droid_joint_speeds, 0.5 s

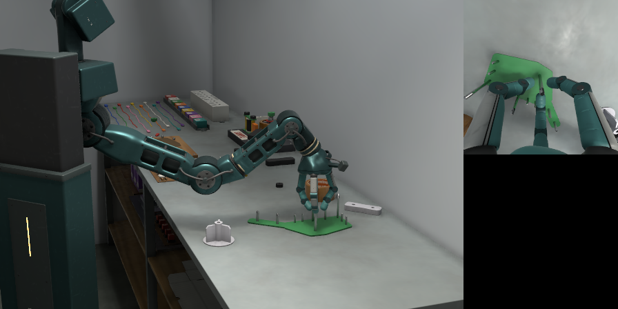R joints 64 60 70 6 -89 162, 340 -556 877, -9 -9 -99, -69 73 0, 25, tips 0 -21 152, 18 10 152, -18 10 152. Torso joints 473. Base. Camera -1364 -1112 1526, 87 41 -27, 43 -90 0

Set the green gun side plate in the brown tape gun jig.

[0.00, -0.04, 0.00, 0.00, 0.04, 0.00, 0.83, 0.000, 0.000, 0.000, 0.000, 0.000, 0.000, 0.000, 0.000, 0.000, 0.000, 0.000, 0.000, 0.000]
